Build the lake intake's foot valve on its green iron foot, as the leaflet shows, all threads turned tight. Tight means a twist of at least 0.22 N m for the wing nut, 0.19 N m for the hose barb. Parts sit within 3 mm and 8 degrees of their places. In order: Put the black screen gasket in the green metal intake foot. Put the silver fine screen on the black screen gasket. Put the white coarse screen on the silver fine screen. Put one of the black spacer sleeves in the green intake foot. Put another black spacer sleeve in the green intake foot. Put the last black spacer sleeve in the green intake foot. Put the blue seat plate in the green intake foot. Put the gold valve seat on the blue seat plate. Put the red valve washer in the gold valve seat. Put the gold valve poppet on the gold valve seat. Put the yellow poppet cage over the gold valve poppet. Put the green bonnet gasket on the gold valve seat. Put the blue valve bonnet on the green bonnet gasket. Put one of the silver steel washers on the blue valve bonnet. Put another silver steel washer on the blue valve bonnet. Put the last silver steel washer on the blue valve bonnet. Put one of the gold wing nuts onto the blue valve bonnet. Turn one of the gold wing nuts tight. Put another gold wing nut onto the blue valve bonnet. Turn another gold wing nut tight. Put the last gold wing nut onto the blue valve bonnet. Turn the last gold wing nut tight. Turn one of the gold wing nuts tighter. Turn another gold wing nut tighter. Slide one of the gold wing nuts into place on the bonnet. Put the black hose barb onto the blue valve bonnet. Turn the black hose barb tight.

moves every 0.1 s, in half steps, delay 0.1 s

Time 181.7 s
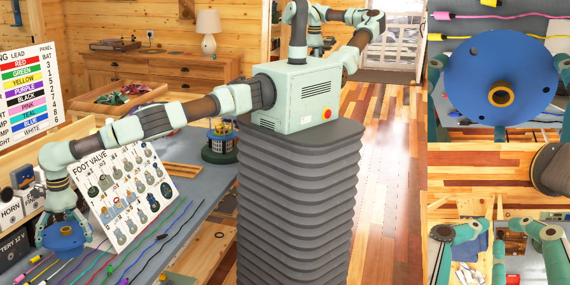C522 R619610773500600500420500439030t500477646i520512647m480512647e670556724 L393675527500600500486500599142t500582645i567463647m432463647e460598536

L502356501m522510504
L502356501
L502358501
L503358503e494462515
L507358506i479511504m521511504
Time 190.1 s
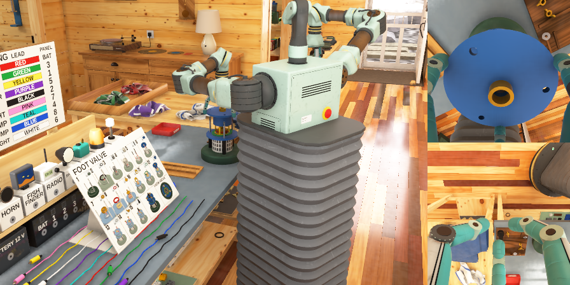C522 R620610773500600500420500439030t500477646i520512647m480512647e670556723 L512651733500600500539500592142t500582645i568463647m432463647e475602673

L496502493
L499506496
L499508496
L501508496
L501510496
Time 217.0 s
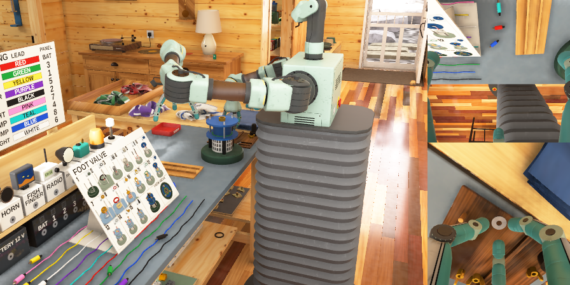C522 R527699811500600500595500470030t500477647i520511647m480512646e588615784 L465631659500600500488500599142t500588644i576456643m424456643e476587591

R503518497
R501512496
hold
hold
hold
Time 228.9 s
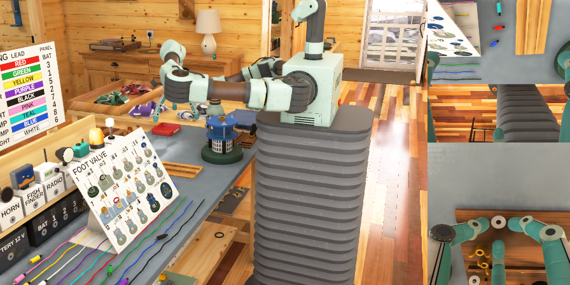C522 R504697791500600500579500562031t500477647i520511647m479512646e570612778 L465631659500600500488500599142t500588644i576456643m424456643e476587591

R503496497
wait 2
R503506497
R503514497
R503522497
R501524498
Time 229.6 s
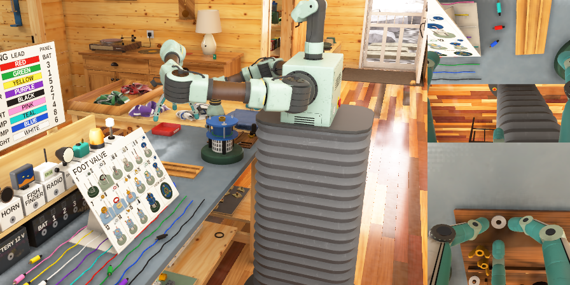C522 R504698791500600500579500562031t500477647i520511647m479512646e570613778 L465631659500600500488500599142t500588644i576456643m424456643e476587591

R501518498
R501512498
hold
hold
hold
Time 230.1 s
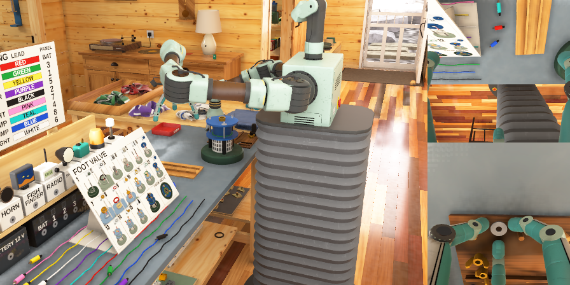C522 R504702791500600500579500562031t500477647i520511646m479512646e569615777 L465631659500600500488500599142t500588644i576456643m424456643e476587591

hold
Rt500504500i497498500m503499500
Rt500512500i490494500m510495500
hold
Rt500502499i498499499m502499499
Rt500505498i493496497m507496497
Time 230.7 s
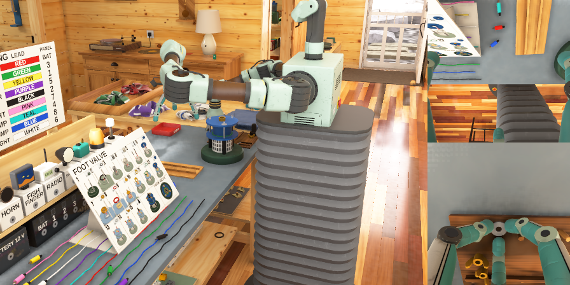C522 R504702791499600500579500562012t500487647i512507647m487508647e569615777 L465631659500600500488500599142t500588644i576456643m424456643e476587591

Rt500507497i491495496m509495496
hold
hold
R503500497i492496496
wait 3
R503498497
R503490497
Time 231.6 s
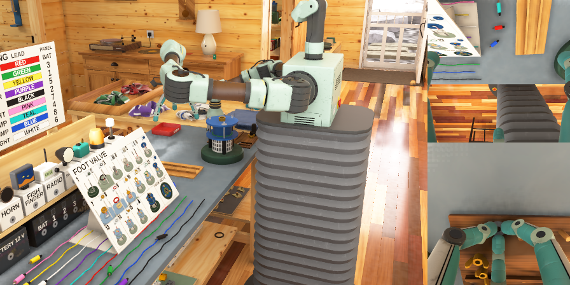C522 R504702791499600500579500562009t500489646i511506646m488507646e569615777 L465631659500600500488500599142t500588644i576456643m424456643e476587591

R503480497
R503458497
R502438492
R499412481
R497394466
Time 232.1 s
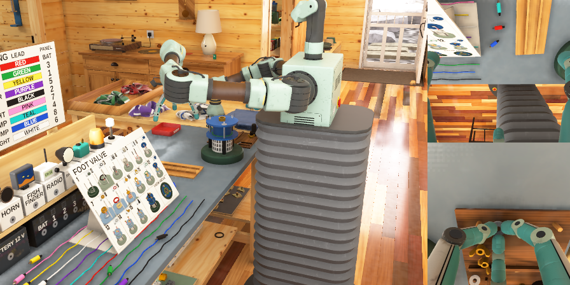C522 R504693790499600500579500562009t500489646i511506646m488507646e571610779 L465631659500600500488500599142t500588644i576456643m424456643e476587591

R495384446
R494386429
R492396412
R489406401
R488414392
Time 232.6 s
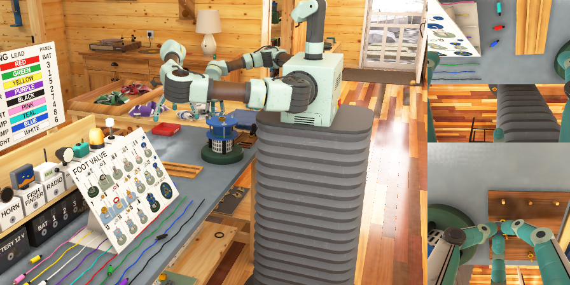C522 R503673777499600500579500562009t500489646i511506646m488507646e573600781 L465631659500600500488500599142t500588644i576456643m424456643e476587591

R487418388
R487422388
R487426386
R489434388
R490446393
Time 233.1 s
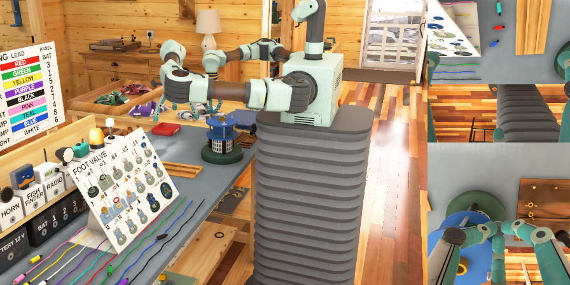C522 R499655752499600500579500562009t500489646i511506646m488506646e565590777 L465631659500600500488500599142t500588644i576456643m424456643e476587591

R491472410
R493496431
R495510459
R500514479
hold
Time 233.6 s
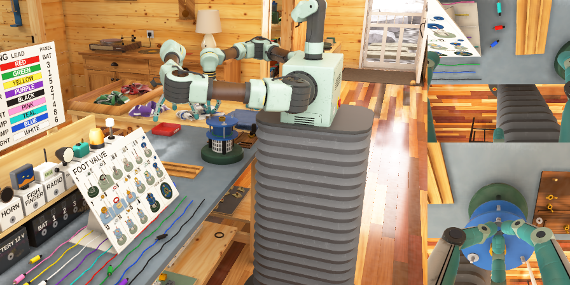C522 R497653739500600500579500562009t500489646i511506646m488506646e559588774 L465631659500600500488500599142t500588644i576456643m424456643e476587591

R503504497
hold
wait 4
R502498501
hold
R502498501
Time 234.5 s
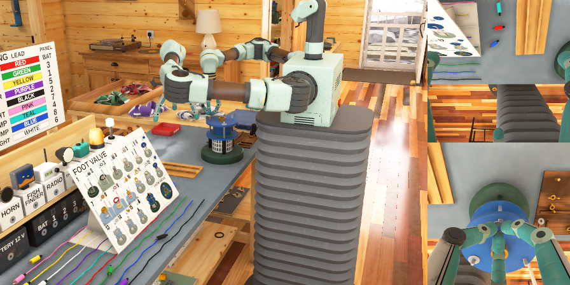C522 R498654738500600500579500562009t500489646i511506646m488506646e559589774 L465631659500600500488500599142t500588644i576456643m424456643e476587591

hold
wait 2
R502498499499500498500
R502498499497500497500
R502498501497500497500
R500498500497500497500
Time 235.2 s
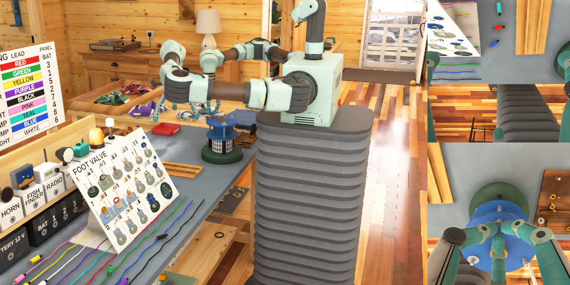C522 R498654738501600499579500562009t500489646i511506646m488506646e559590774 L465631659500600500488500599142t500588644i576456643m424456643e476587591

R500496500497500497500
R502496499497500497500
R502498499497500497500
R502498499497500497500
R502498501497500497500
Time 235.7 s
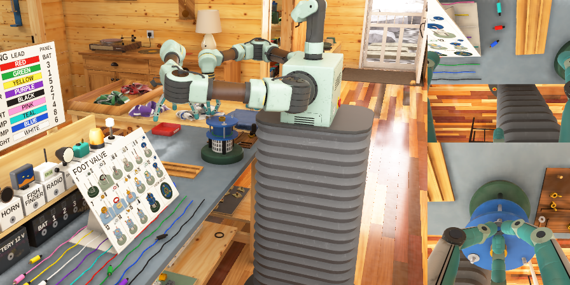C522 R497654739503600496579500562009t500489646i511506646m488507646e558590773 L465631659500600500488500599142t500588644i576456643m424456643e476587591

R502498501495500496500
hold
R501498498497500497500
R501498498497500497500
R501498498497500497500
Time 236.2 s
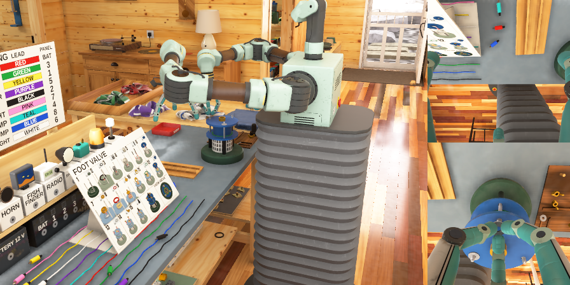C522 R497654739506600493579500562009t500489646i511506646m488507646e558590773 L465631659500600500488500599142t500588644i576456643m424456643e476587591

R502498501497500497500
R502498501497500497500
R502498501497500497500
R502498499497500497500
R502498499497500497500
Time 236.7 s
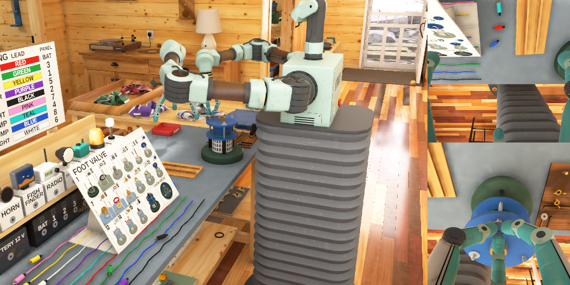C522 R497654739508599491579499562009t500489646i511506646m488507646e557590773 L465631659500600500488500599142t500588644i576456643m424456643e476587591

R502498499495500496500
hold
R500496500497500497500
R500496500497500497500
R502498501497500495500
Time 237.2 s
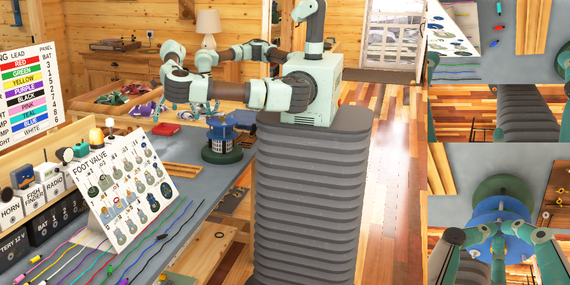C522 R497654739510599488579499562009t500489646i511506646m488507646e557591773 L465631659500600500488500599142t500588644i576456643m424456643e476587591

R502498501497500497500
R502498501497500497500
R502498499497500497500
R502500499497500497500
R502504499
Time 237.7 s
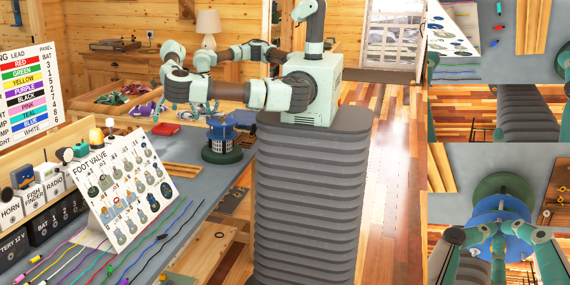C522 R497655739513598485579499562009t500489646i511506646m488507646e556591772 L465631659500600500488500599142t500588644i576456643m424456643e476587591

R501508498
R501510498
R501512498
R502512499
R502512499
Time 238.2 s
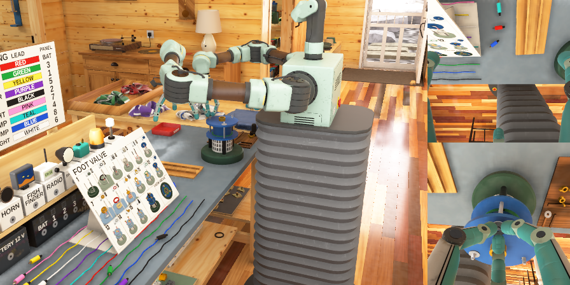C522 R497657739514598485579499562009t500489646i511506646m488507646e556592772 L465631659500600500488500599142t500588644i576456643m424456643e476587591

R502510499
R502508499
hold
R502498499
hold
hold
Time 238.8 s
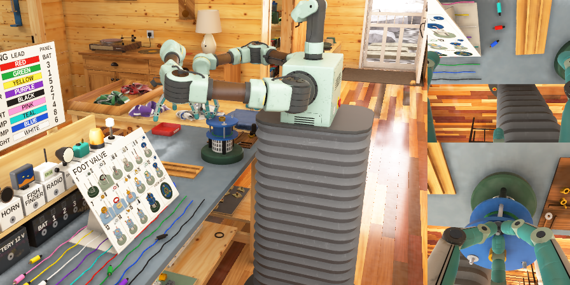C522 R497659740513598485578499562009t500489646i511506646m488506646e556593772 L465631659500600500488500599142t500588644i576456643m424456643e476587591

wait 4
R502496499t500503498i494497496m506497496
Rt500497500i500501499m501500499
Rt500491501i506504500m495503500
R503492497t500490501i507505501m493505501
R503480497i507505501
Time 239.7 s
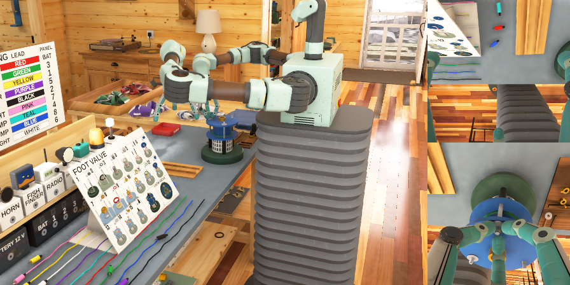C522 R497659740514598485578499562019t500482646i515508646m485508646e556593772 L465631659500600500488500599142t500588644i576456643m424456643e476587591

R506466500i504503501
R518454511499502498500i502501500m499501500
R536450527500504494500
R561464547499506489500
R581486563498508485500
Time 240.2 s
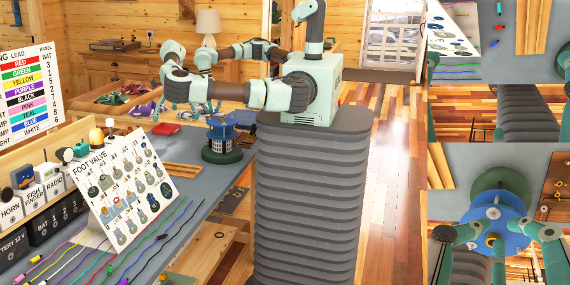C522 R501651742515598484579497561027t500478647i519511646m482511647e558589773 L465631659500600500488500599142t500588644i576456643m424456643e476587591

R593512573499508483500
R596528578499510481500
R593542575499508481500
R586556569499508483500
R575574557500506485500
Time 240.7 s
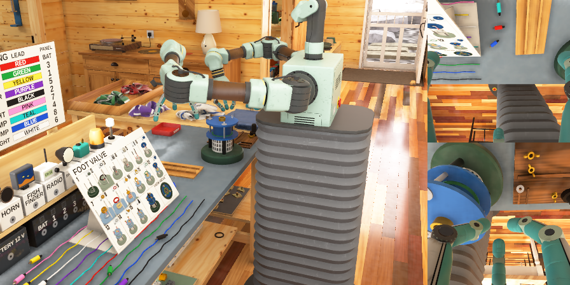C522 R520656758526595482582488556027t500478647i519511646m482511647e572589781 L465631659500600500488500599142t500588644i576456643m424456643e476587591

R561592547501506488500
R541608531
R524618517502502494500
R511616505
R504608499
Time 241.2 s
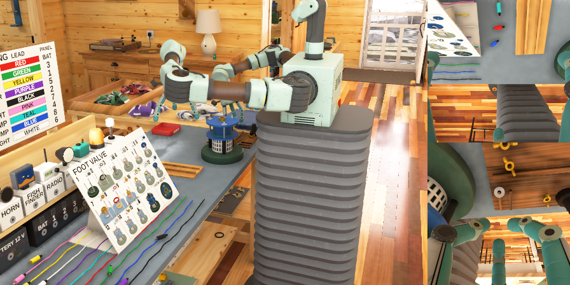C522 R530677767533593481583482553027t500478647i519511646m482511647e579599783 L465631659500600500488500599142t500588644i576456643m424456643e476587591

R503588497
R503568497
R503544497
R502526499
hold
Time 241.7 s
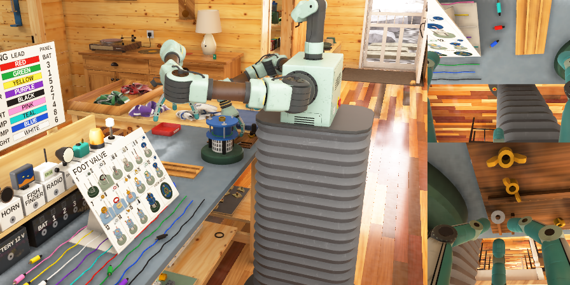C522 R531694767533593481583481553027t500478647i519511646m482511647e576609781 L465631659500600500488500599142t500588644i576456643m424456643e476587591

R501502498
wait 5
R501496496
hold
hold
R504504495499500502500
R506512493498500501500
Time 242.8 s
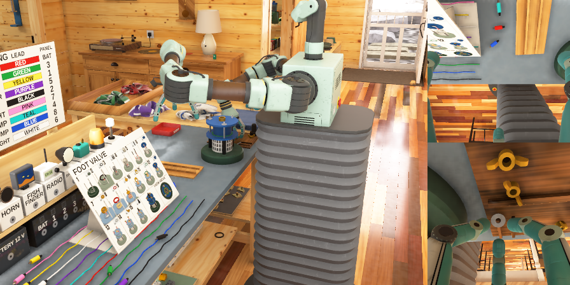C522 R530695767533593481583482553027t500478647i519511646m482511647e575610781 L465631659500600500488500599142t500588644i576456643m424456643e476587591

R509520492
R509522492
R508518494499500502500
R506512493
hold
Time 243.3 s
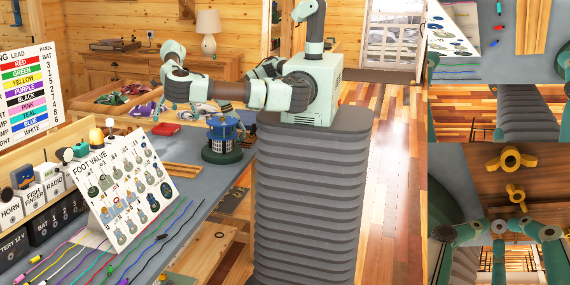C522 R532700765532593480583483553027t500478647i519511646m482511647e576613781 L465631659500600500488500599142t500588644i576456643m424456643e476587591

R503500497
hold
hold
Rt500508500i493496500m504497500
Rt500510500i491495500
Rt500505500i496498500m504497500
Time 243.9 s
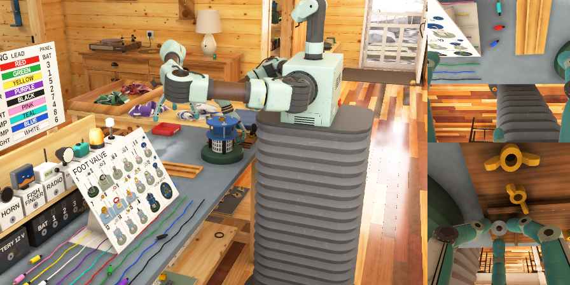C522 R532700765532593480583483553022t500482647i516509647m483510647e577613781 L465631659500600500488500599142t500588644i576456643m424456643e476587591

Rt500504500i495497500m505497500
Rm505498500
Rt500502499i498499499m502499499
Rt500504497i494497496m506497496
Rt500504497i493496495
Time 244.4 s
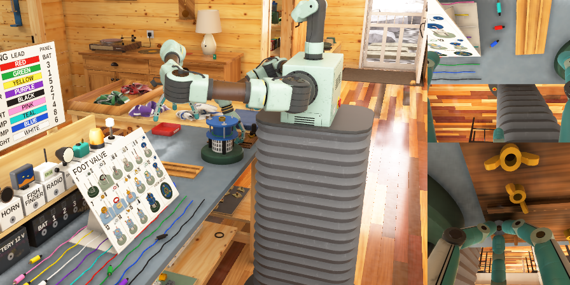C522 R532700765532593480583483553010t500489646i511506646m487507646e577613781 L465631659500600500488500599142t500588644i576456643m424456643e476587591

Rt500504498i493496496m507496496
Rt500504499i493496497m507496497
hold
Rm507497497
hold
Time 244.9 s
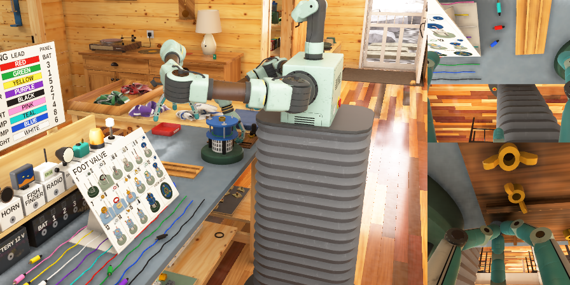C522 R532700765532593480583483553004t500494644i511505646m488505646e577613781 L465631659500600500488500599142t500588644i576456643m424456643e476587591

Ri492497496
R501496498
hold
hold
Ri493497496
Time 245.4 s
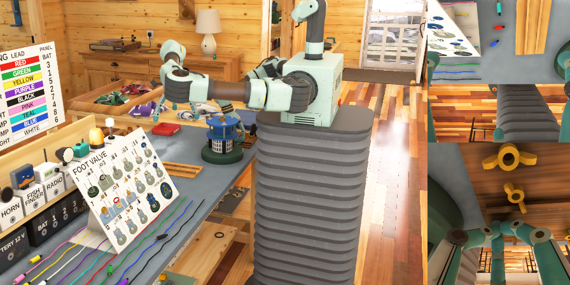C522 R532700765532593480583483553004t500494644i510505646m488505646e577613781 L465631659500600500488500599142t500588644i576456643m424456643e476587591

hold
hold
R501498496
Rt500497501i498500499m502500499
R501496496t500496502m501501500
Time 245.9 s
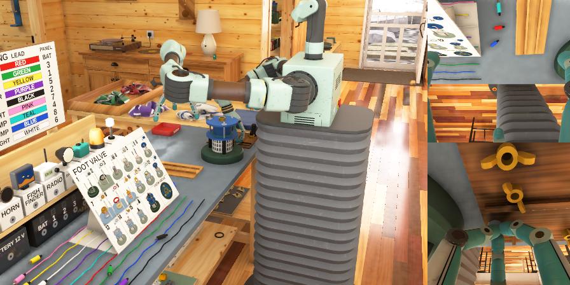C522 R532700766532593480583483553003t500494644i509504645m490505645e577613781 L465631659500600500488500599142t500588644i576456643m424456643e476587591

R501492498t500493502i502502500m498502500
R498488499t500489502i507505501m494504501
R498486499t500488501i509506501m492505501
R498488499
hold
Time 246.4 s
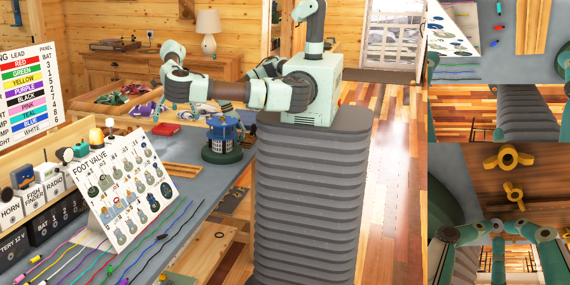C522 R531699766531593480583483553024t500480646i517510646m483510646e576612781 L465631659500600500488500599142t500588644i576456643m424456643e476587591

Ri502501501
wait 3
R503496497501500502500
R503496497503498503500
R503496497503498505500
R501496496503496505500
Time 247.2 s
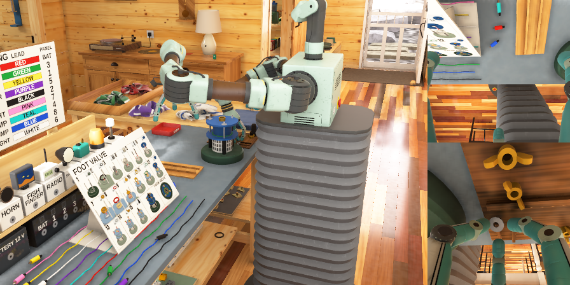C522 R532698766531593481583484554027t500478646i519511647m482511646e577612782 L465631659500600500488500599142t500588644i576456643m424456643e476587591

R501496496503498505500
R502498494503498505500
R502496494503498505500
R501498496503496505500
R501496496505496506500
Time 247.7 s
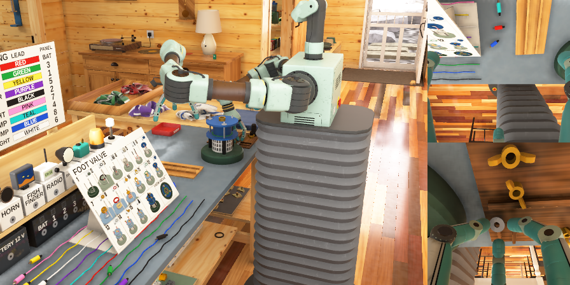C522 R531698765528595483582486555027t500478646i519511647m482511646e579612782 L465631659500600500488500599142t500588644i576456643m424456643e476587591

R501496496505498506500
R503496497505498506500
R503496497503498505500
R502498494503496505500
R502498494502498507500
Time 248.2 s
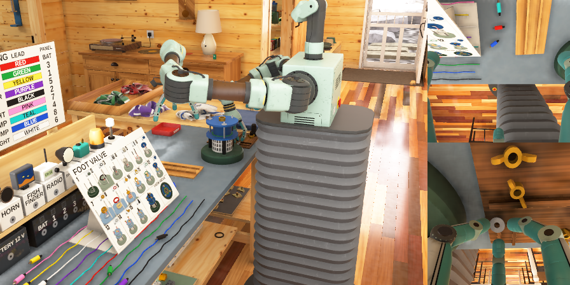C522 R531698765524596486582488556027t500478646i519511647m482511646e581611783 L465631659500600500488500599142t500588644i576456643m424456643e476587591

R502498494503498505500
R503496497503498505500
R501496496505496506500
R501496496505496506500
R501496496505496506500
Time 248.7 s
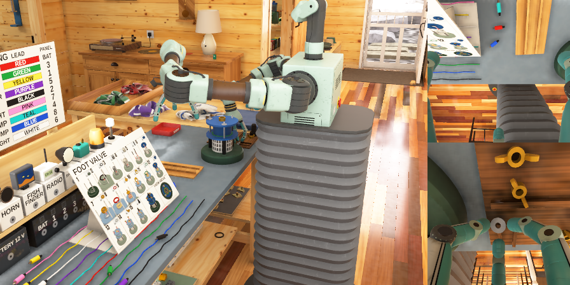C522 R531698765521597489581489558027t500478646i519511647m482511646e582611783 L465631659500600500488500599142t500588644i576456643m424456643e476587591

R501496496503498505500
R501496496503498505500
R502498494503498505500
R502498494503498505500
R504498495505496506500
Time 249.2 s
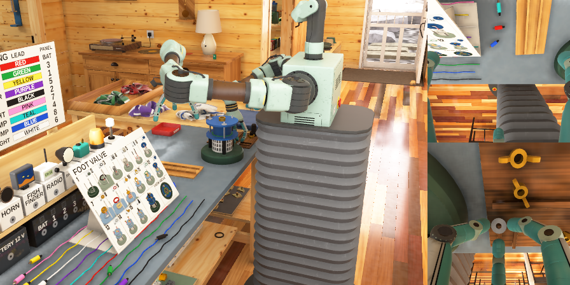C522 R531698764517598492580491559027t500478646i519511647m482511646e584611784 L465631659500600500488500599142t500588644i576456643m424456643e476587591

R503496497505498506500
R503496497505498506500
R501496496503498505500
R501498496502498507500
R501498496502498507500
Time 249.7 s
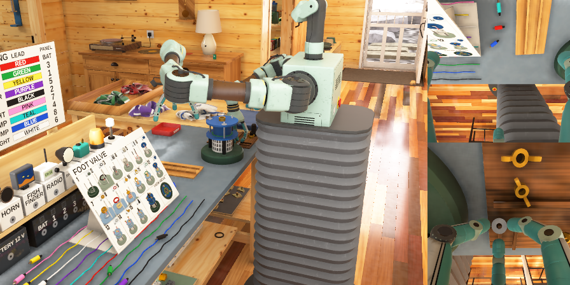C522 R531698764514599494580492560027t500478646i519511647m482511646e586611784 L465631659500600500488500599142t500588644i576456643m424456643e476587591

R501498496502498507500
R501498498503500505500
R501500498505500506500
R501500498504500507500
hold
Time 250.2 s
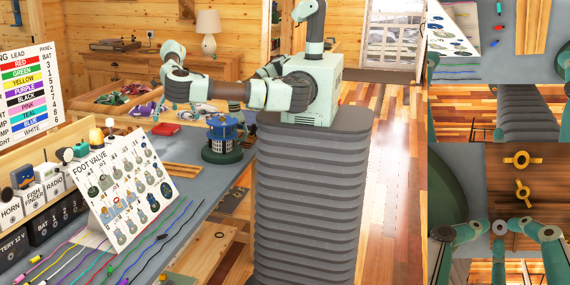C522 R531699764509599496579495561027t500478646i519511647m482511646e587611785 L465631659500600500488500599142t500588644i576456643m424456643e476587591

R502498499502500507500
R501498498502500507500
R501500498502500507500
R498498499502500507500
R498498499505500506500
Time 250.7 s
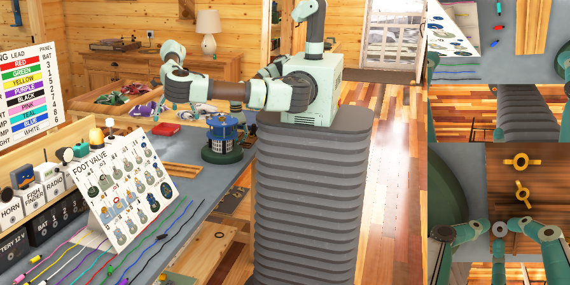C522 R531699764504600498579498561027t500478646i519511647m482511646e590611785 L465631659500600500488500599142t500588644i576456643m424456643e476587591

R496498501505500506500
R494498500503500505500
R491498502
R490498505
R488498505
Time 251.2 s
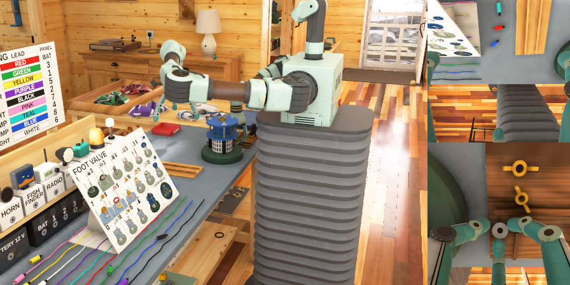C522 R530699765501600500579500561027t500478646i519511647m481511646e590611785 L465631659500600500488500599142t500588644i576456643m424456643e476587591

hold
R496496501
hold
hold
hold
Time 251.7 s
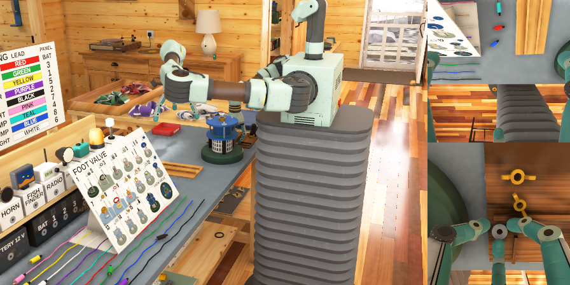C522 R528700766500600500579500561027t500478646i518511647m481511646e589612785 L465631659500600500488500599142t500588644i576456643m424456643e476587591

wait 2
R503496497499500496500
R506496495496500491500
R508494494492500483500
R510496493492500479500
R510496495490500476500
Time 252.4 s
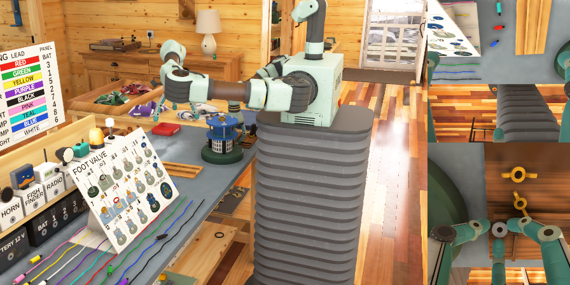C522 R529699766505600498579497561027t500478646i518511647m481511646e588611785 L465631659500600500488500599142t500588644i576456643m424456643e476587591

R510498495490500476500
R507498496492500479500
R507500496492500479500
R507502498493500481500
R504504499494500484500
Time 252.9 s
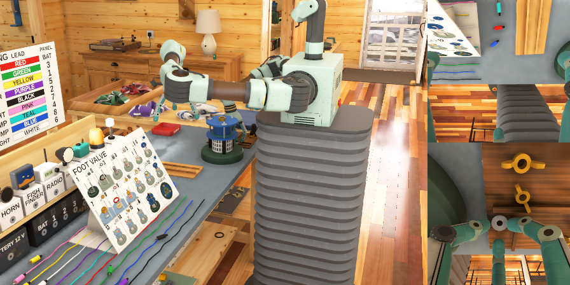C522 R531700765521597491578488561027t500478646i518511647m481511646e581611783 L465631659500600500488500599142t500588644i576456643m424456643e476587591

R503504503495500490500
R506504508
R509502513499500498500
R509500513
R508498515
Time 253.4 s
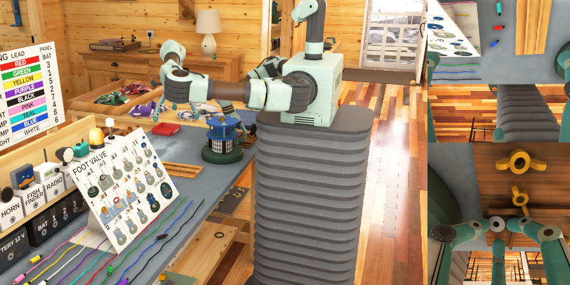C522 R532701766529595488577485562027t500478646i518510647m481511646e578612782 L465631659500600500488500599142t500588644i576456643m424456643e476587591

R509498513t500500501
R505496510501500502500
R503492503503500505500i501501500
R502492499505500510500
R501490496507500512500
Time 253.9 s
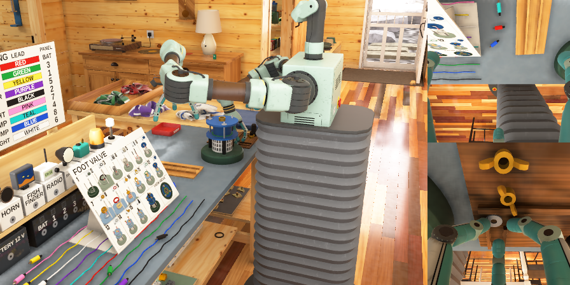C522 R533700769527595488577485562027t500478647i518511647m481511646e580612783 L465631659500600500488500599142t500588644i576456643m424456643e476587591

R502490494510500517500
R500490494508500521500
R500490494510500524500
R499490496509500526500
R501492496510500524500
